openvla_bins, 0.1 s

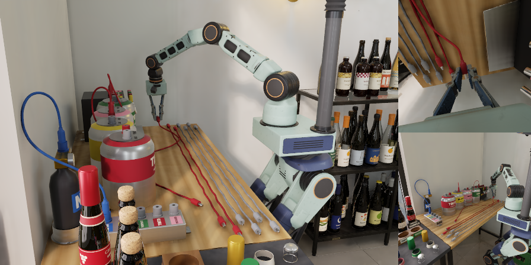R -207 -83 1900, 0 90 44, -97 10 -21, 16. Base. Camera 551, 0 -96 -29

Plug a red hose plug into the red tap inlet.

128 135 130 128 128 128 0 128 128 128
